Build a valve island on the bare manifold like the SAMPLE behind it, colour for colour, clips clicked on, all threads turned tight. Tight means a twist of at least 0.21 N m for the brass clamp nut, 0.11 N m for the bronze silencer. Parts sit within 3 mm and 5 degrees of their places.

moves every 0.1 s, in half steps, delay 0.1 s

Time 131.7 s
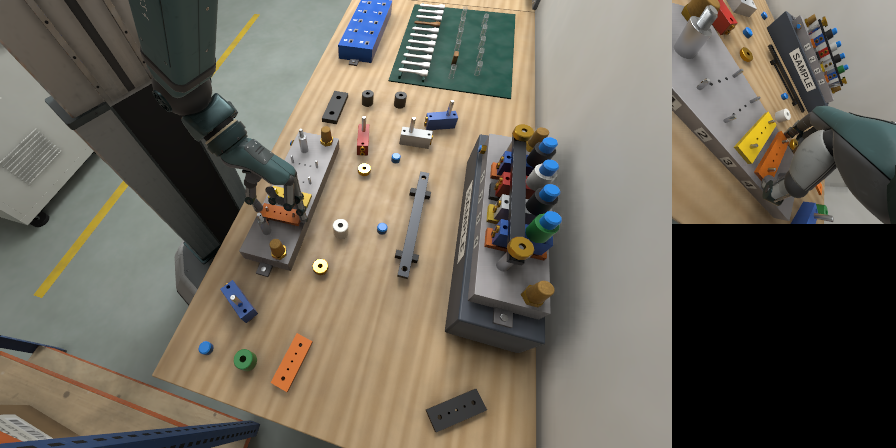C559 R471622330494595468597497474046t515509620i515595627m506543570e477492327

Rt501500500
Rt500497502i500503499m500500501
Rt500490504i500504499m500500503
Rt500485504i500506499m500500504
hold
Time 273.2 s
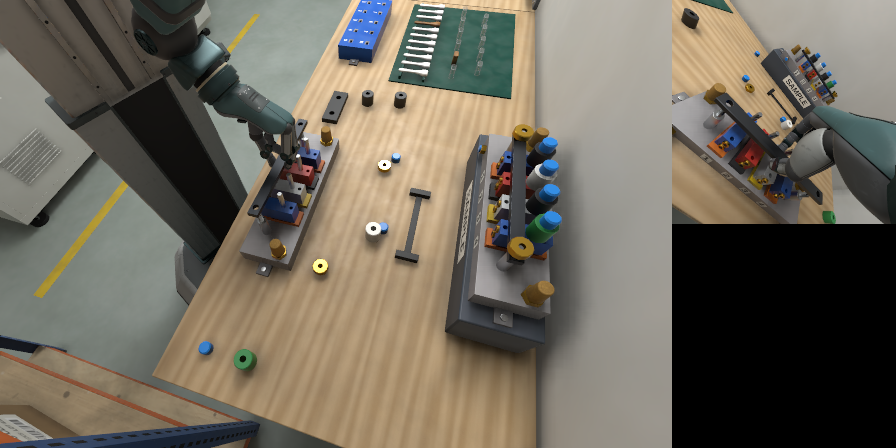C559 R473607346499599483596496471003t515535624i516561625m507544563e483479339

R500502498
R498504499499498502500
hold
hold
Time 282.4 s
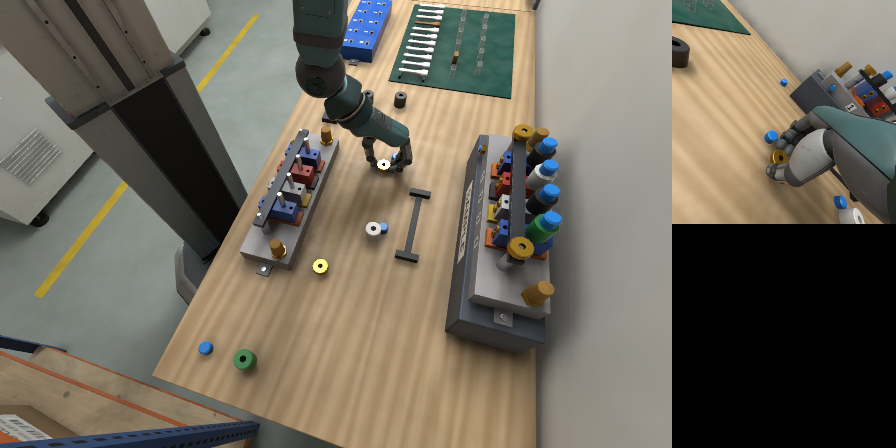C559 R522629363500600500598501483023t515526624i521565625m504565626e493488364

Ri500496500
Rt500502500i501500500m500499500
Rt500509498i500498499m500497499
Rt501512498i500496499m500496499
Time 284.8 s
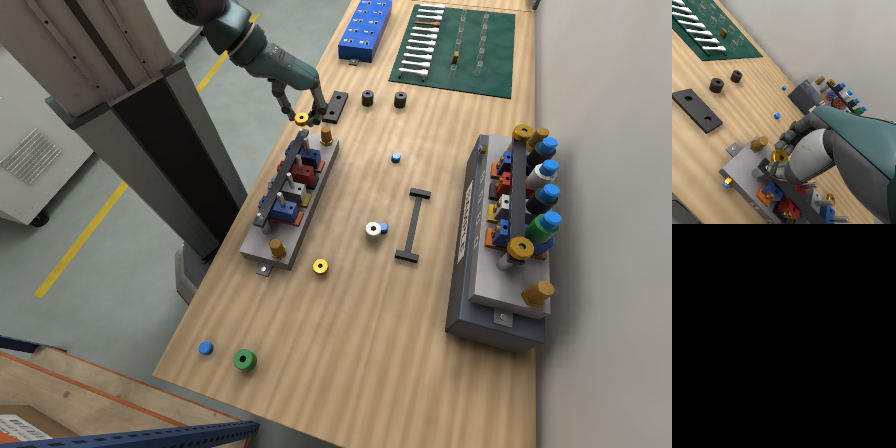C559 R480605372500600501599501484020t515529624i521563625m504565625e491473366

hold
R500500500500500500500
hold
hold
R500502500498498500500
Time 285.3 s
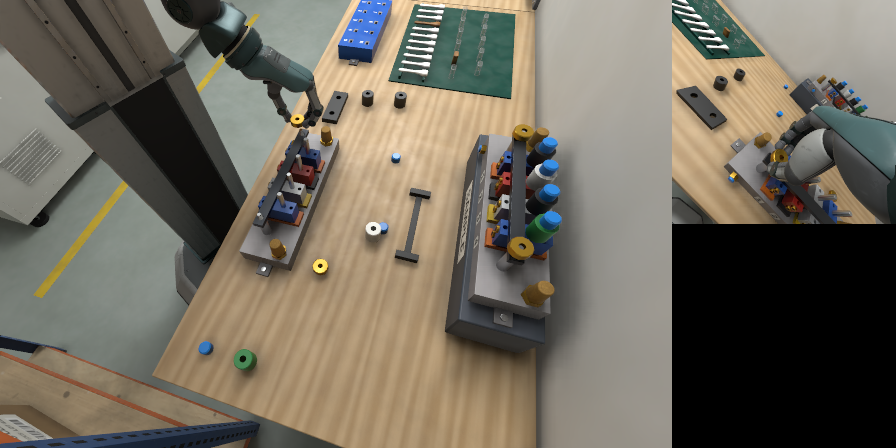C559 R480606372499600501599501484020t515529624i521563625m504565625e491474366

R500506498496494501500
R499508496
R501508496498498499500
R501506498
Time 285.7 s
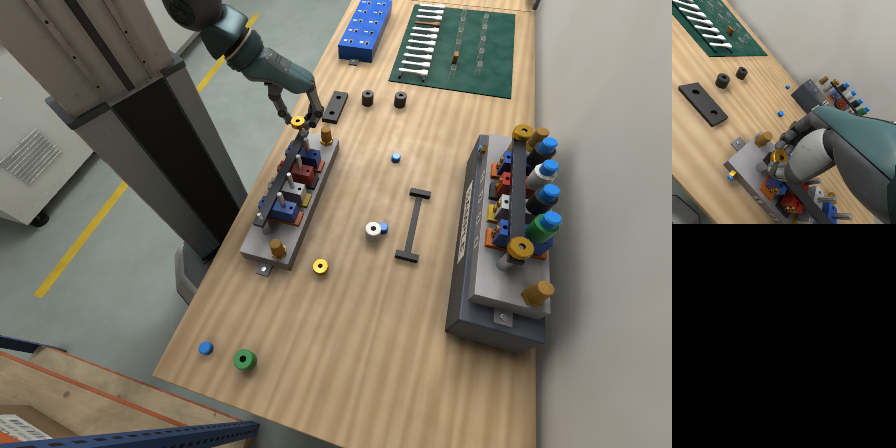C559 R480607371499600498599501487020t515529624i521563625m504565625e492476366

R501504498500500500500
R503504497
R503504497
R501504498500502500500
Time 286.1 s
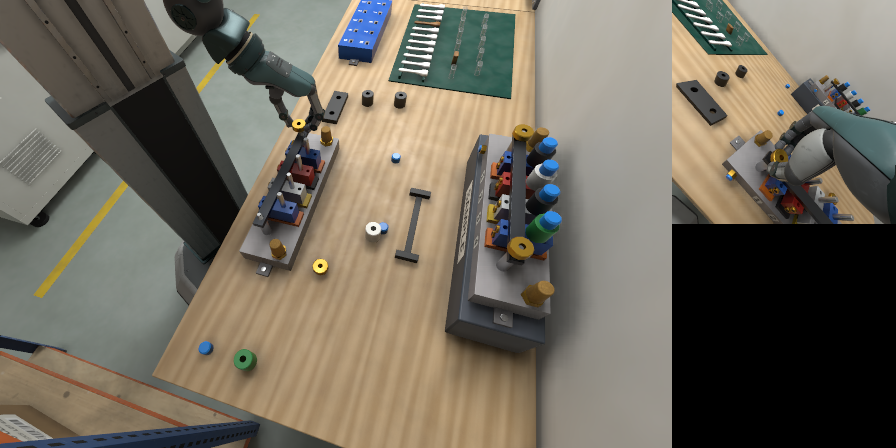C559 R480608371499600498599501487020t515529624i521563625m504565625e492477366

R501502498
R500502500
R498504500
R497504503
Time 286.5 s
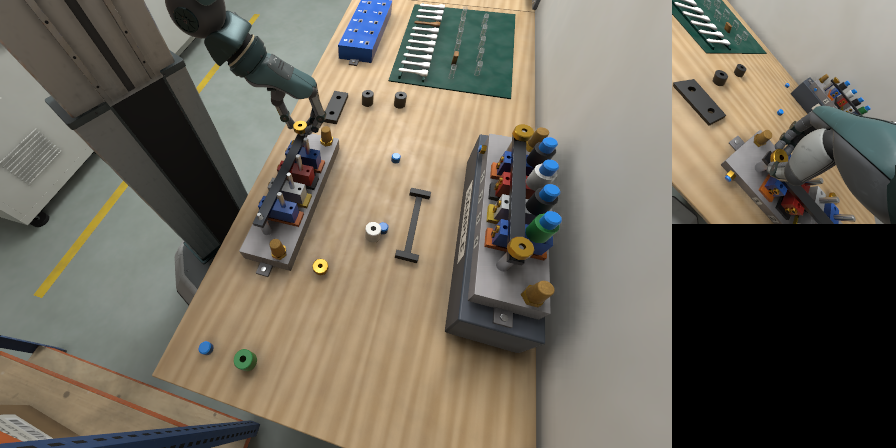C559 R480609371499600499599501486020t515529624i521563625m504565625e492477365

R499504502
R498504500
hold
hold
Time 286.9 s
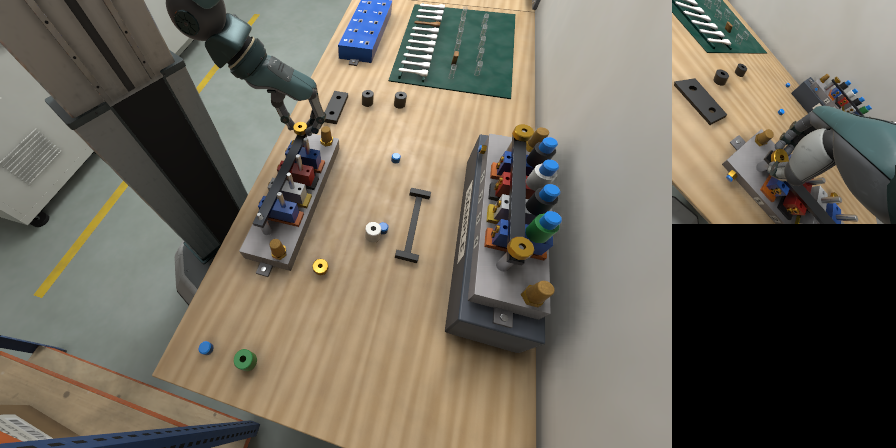C559 R480609371500600499599500486020t515529624i521563625m504565625e492478366

Rt500510497i500493498m500495498
Rt500504499i500498499m500498499
Rt500499500i500501500m500501500
Rt500497500i500503500m500503500
Rt500495500i500505500m500505500
Rt500489500i500512500m500511500
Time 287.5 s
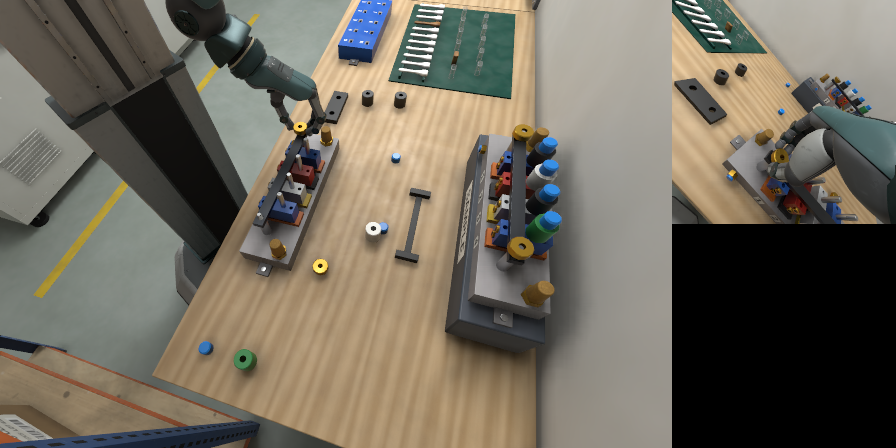C559 R480610371499600499599501486027t515526624i521566625m504568625e492478366

Rt500491500
Ri500506500m501505500
Rt500498500
Rm500499500
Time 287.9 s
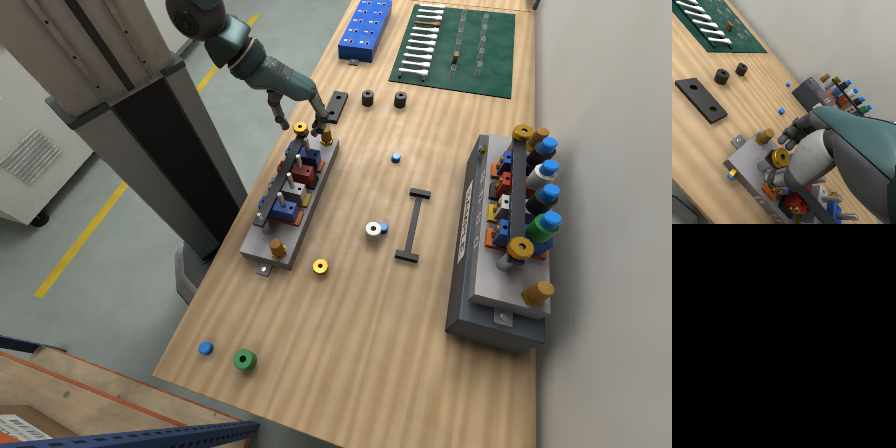C559 R480610371499600499599501486044t515517624i521576625m504576625e492478366

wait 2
R500500502500498500500
R500502508
R498502515502496500500
R497502519
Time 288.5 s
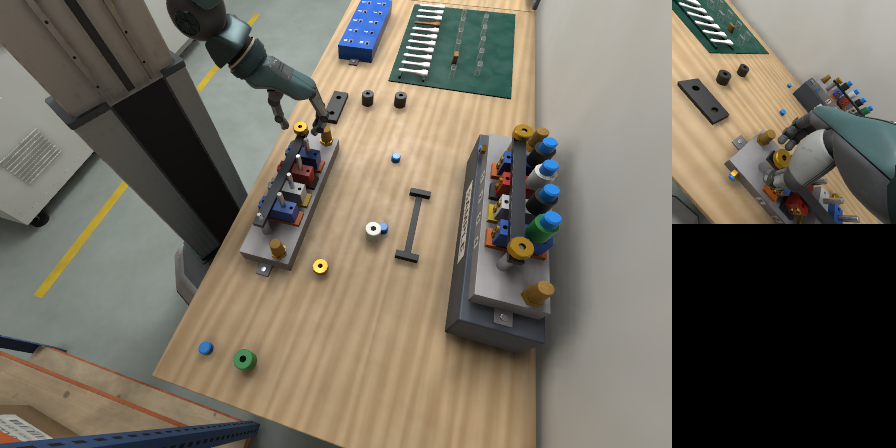C559 R480610373499600499599500488044t515517624i521576625m504576625e492479367

R494502518502498500500
R478500512
R462498503502502500500
R466500488500508500500
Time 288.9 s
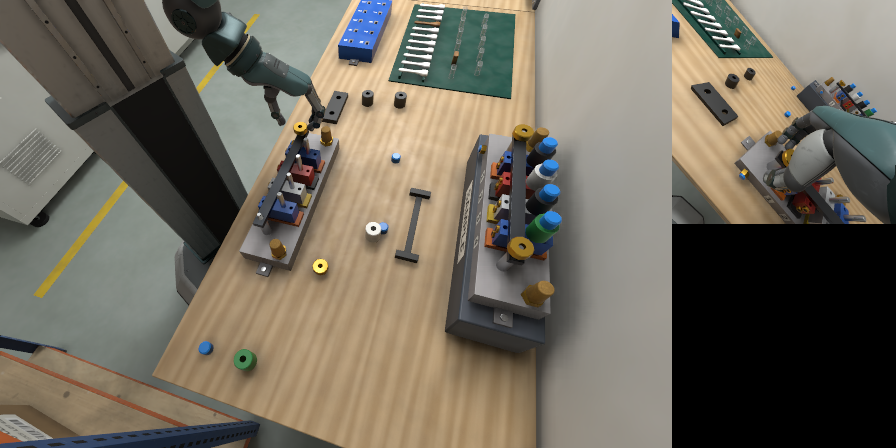C559 R476610375500600500599500488049t515517624i521576625m504585627e493482369

R479504472500512500500
R484504463500516500500m499488498
R486506462500516502500m499484497
R507504471i497491500m500485497
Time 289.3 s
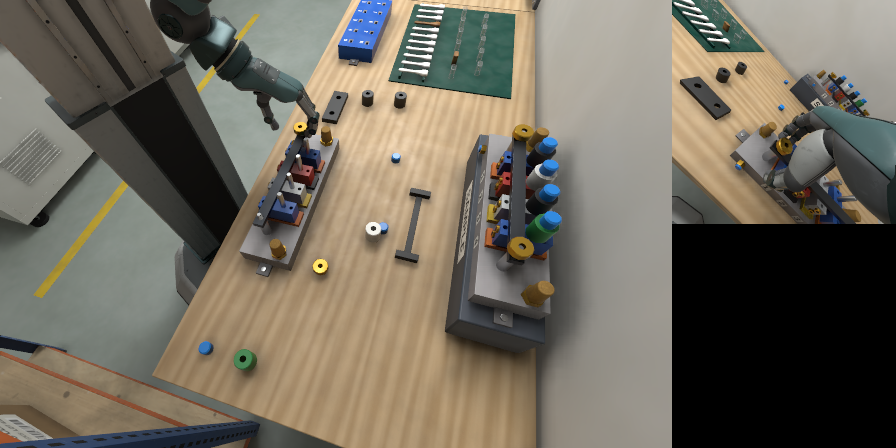C559 R475610370501600500598499480051t515517624i523586625m504579625e492484362

R532502488500502502500i497487500m500490498
R538500511500492502500i498487499m500501500
R526498529500486500500i500495499m500505501
R508498533500486500500i501501500
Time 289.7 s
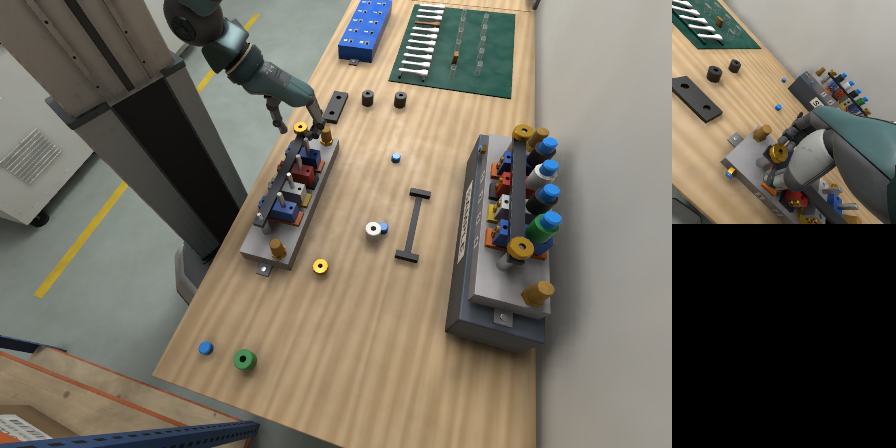C559 R480610371500600500599500484041t515517624i520572625m504573624e492480365

R493498529500488500500i501504500m500503501
R472498519
R458500506500500500500i500502500
R466500488500508500500
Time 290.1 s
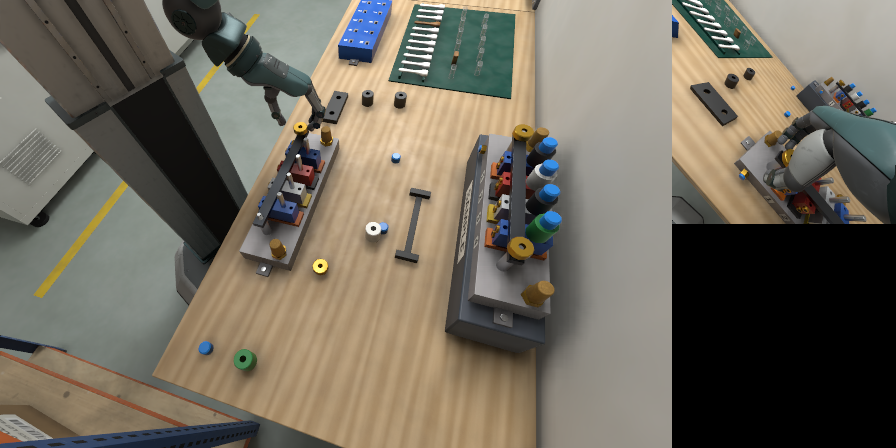C559 R476610375500600500599500488048t515517624i521576625m504585626e493482369

R479502472500512500500m500494499
R483502465500516502500m499488498
R487502464500516502500m499484498
R509502471i498491500m500484498
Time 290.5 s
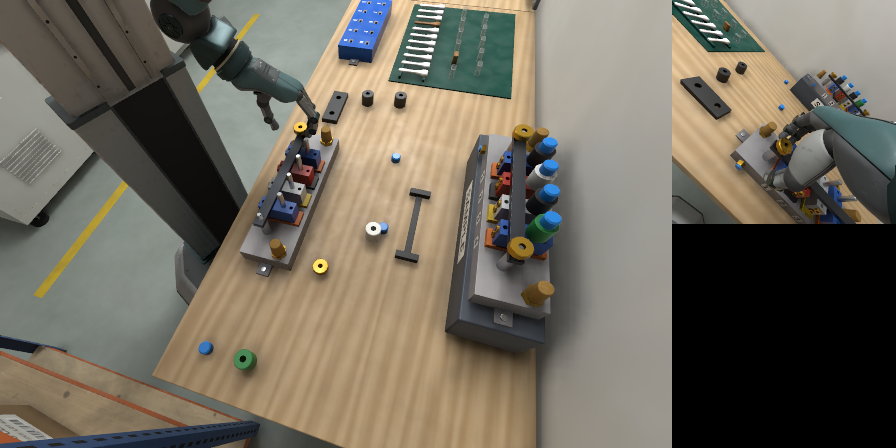C559 R475610370501600500598499480051t515517624i523587625m504579625e492483362

R533502485500502502500i498486500m501489498
R537500509500492502500i498487499m500501500
R524500529500486500500i499496500m500505501
R507498535500486500500i500502500m500506501
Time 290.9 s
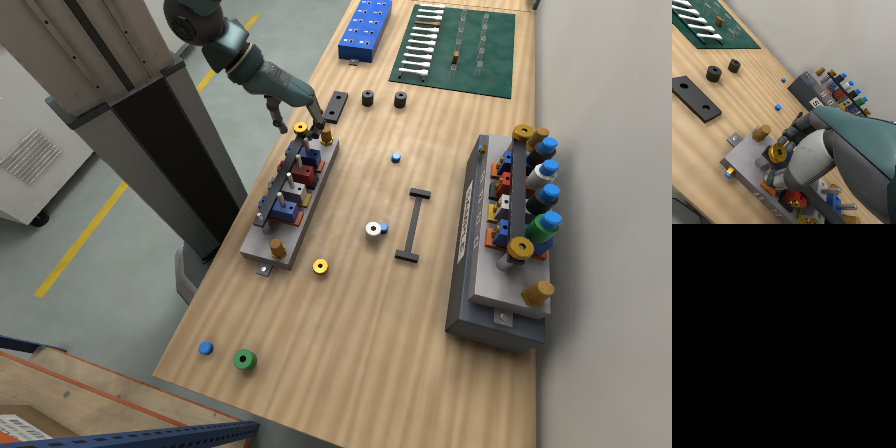C559 R480610371500600500599500484041t515517624i520572625m504573625e492479365

R491498531500488500500
R472500519i501503500
R458500506500500500500
R466500488500508500500
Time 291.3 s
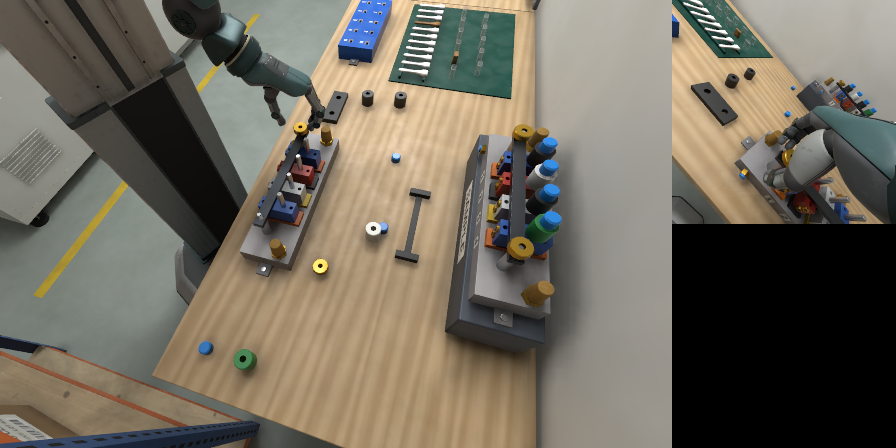C559 R476610375500600500599500488048t515517624i521576625m505585626e493482369

R479502472500512500500m500494499
R485502465500516502500m499487499
R487502464500516502500i499498500m498484498
R509502471i497492500m499484498
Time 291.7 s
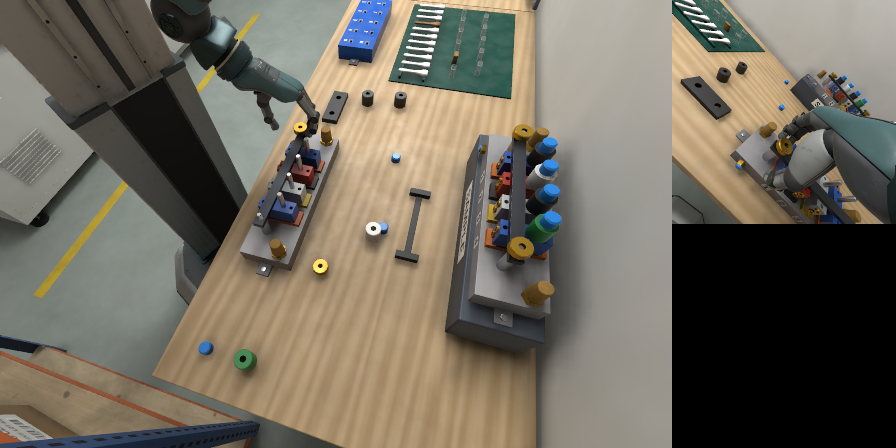C559 R475610370501600500598499480051t515517624i523586626m504580626e492483362

R532502486500502502500i497487499m500489498
R537500509500494502500i498488499m501500500
R524498529500488500500i500496500m500505501
R509498535500486500500i501501500
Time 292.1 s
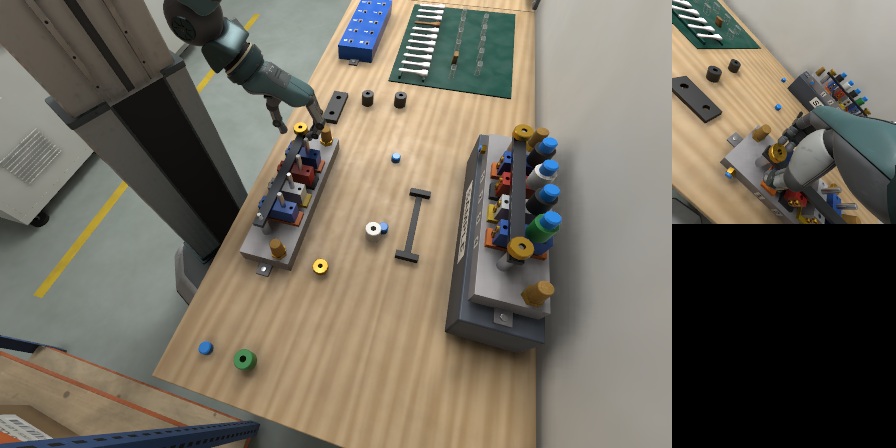C559 R481610372500600500599500485042t515517624i521573625m504574625e492479365

R495500530500488500500i501503500
R494500518500492500500
Rm500501500
R500500502
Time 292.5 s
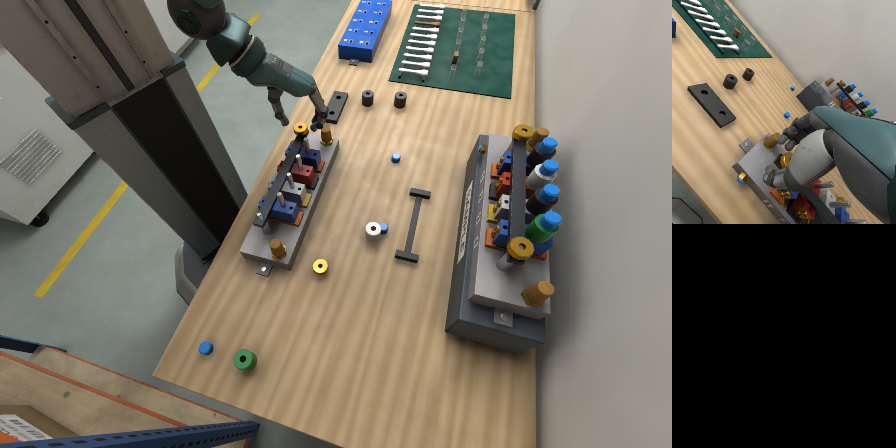C559 R480610375500600500599500489044t515517624i521576625m504576625e493480370

hold
R496500501
R477500500
R460502498500502500500
R466502486500508500500
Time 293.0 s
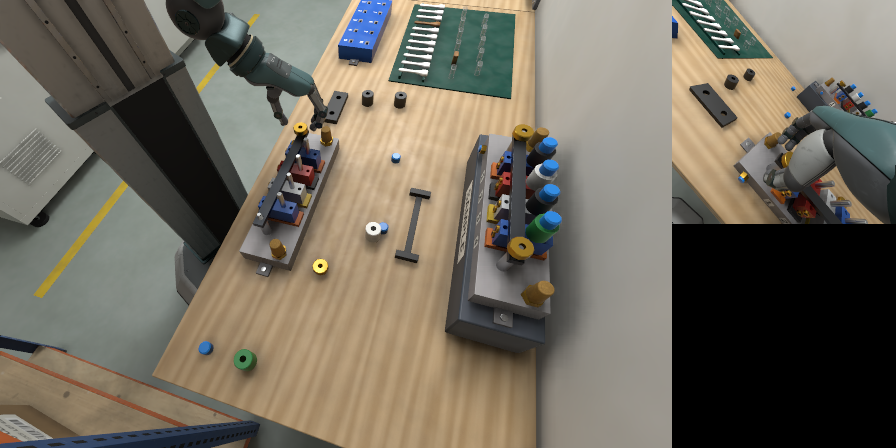C559 R476610375500600500599500489047t515517624i521576625m504582626e493482369

R479502472500514502500m500494499
R483502465500516502500m499488498
R487502464500516502500i499498500m499484498
R507502471i497492500m500484498
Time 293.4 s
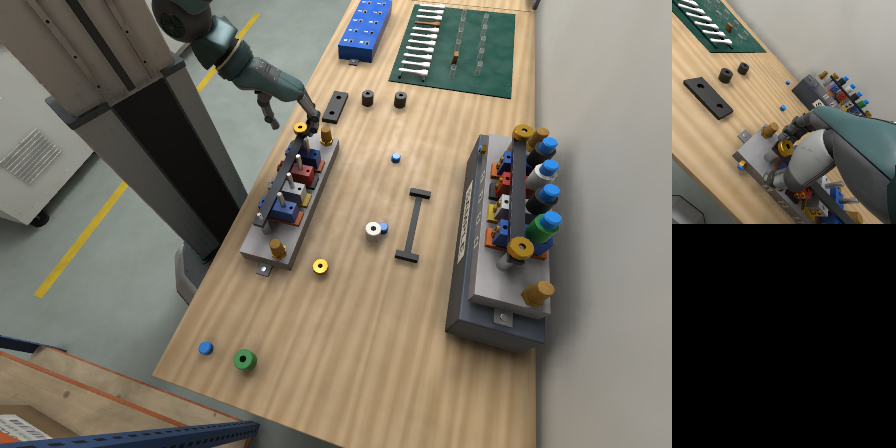C559 R475610371501600500598499481052t515517624i524585625m504583626e492483362

R532502488500502502500i497487500m500489498
R537500509500492500500i498487499m500501500
R524500529500486500500i500495500m500505501
R507500535500486500500i501501500
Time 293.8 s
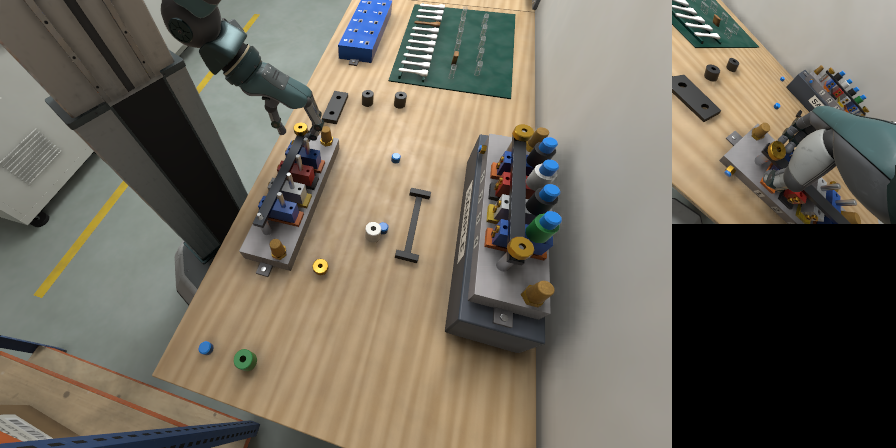C559 R480611370500600500598500482040t515517624i520573625m504572624e492480365

R493498531500488500500i501504500
R472498519m500501500
R458500506500500500500m500501500
R466502488500506500500
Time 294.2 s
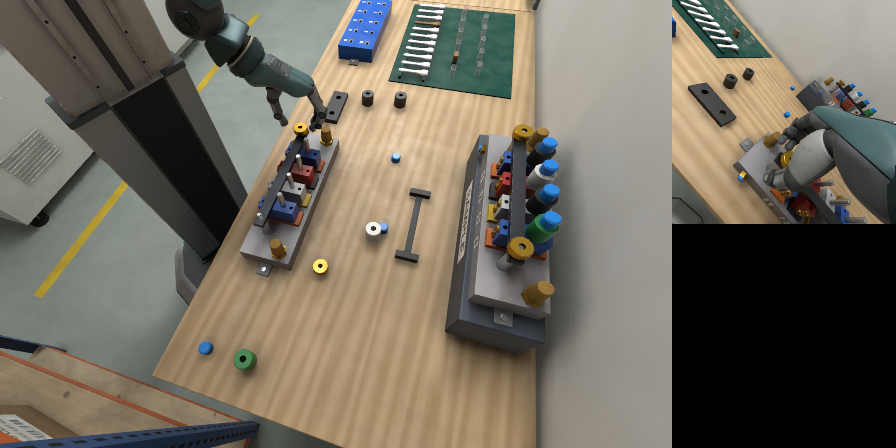C559 R477610375500600500599500489045t515517624i521576625m504579626e493482369

R479502472500512502500
R482502463500516502500m499488499
R486502462500516502500m499484498
R509502471i497491500m500484497
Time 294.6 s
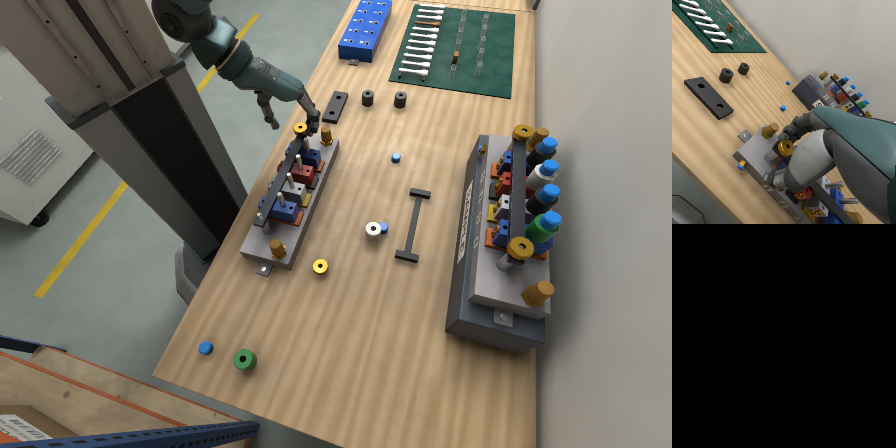C559 R475610370501600500598499481052t515517624i524586625m504583626e492484362

R534500487500502502500i497486500m500489498
R538500511500494500500i498487499m500501500
R524500529500488500500i500496499m500505501
R506500533500486500500i500502500
